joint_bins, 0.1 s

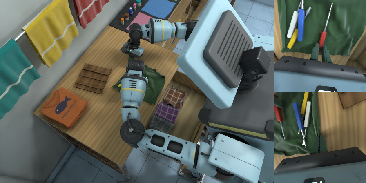R joints 108 19 -74 55 90 -82 -58, 660 -111 825, -2 34 -94, 100 2 -1, 2. L joints 111 13 -83 81 79 -93 -26, 546 22 828, 1 0 -100, -100 6 -1, 12. Torso joints 349. Base. Camera 263 494 1811, 24 -41 -88, -87 -48 -2

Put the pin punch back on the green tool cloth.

128 128 128 128 128 128 128 8 128 125 128 126 127 128 134 23 128 128 128 128
